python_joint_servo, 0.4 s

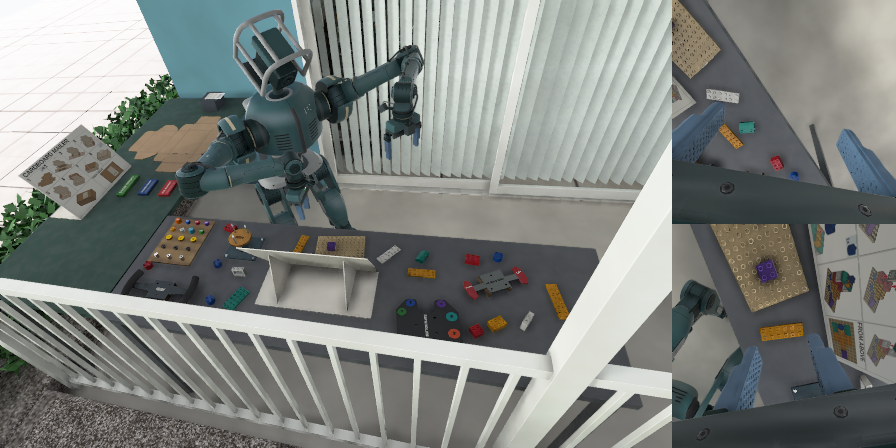R joints 108 42 -104 125 -81 81 37, 354 -130 218, 1 0 -100, 69 -72 1, 46. L joints 129 52 -112 103 115 -93 48, 430 250 340, 0 -2 -100, -1 100 -2, 110. Torso joints 402. Base. Camera 1304 -455 1129, -64 29 -71, 53 84 -13
right.servo_j([1.884, 0.727, -1.809, 2.178, -1.405, 1.415, 0.645])
right.gripper.move(0.046)
left.servo_j([2.246, 0.910, -1.960, 1.803, 2.009, -1.623, 0.837])
left.gripper.move(0.110)
torso.move(0.402)
base.move(0.000, 0.000, 0.000)

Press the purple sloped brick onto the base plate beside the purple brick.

right.servo_j([1.976, 1.112, -1.817, 2.368, -1.368, 1.527, 0.528])
left.servo_j([2.243, 0.910, -1.962, 1.807, 2.006, -1.619, 0.838])
torso.move(0.404)
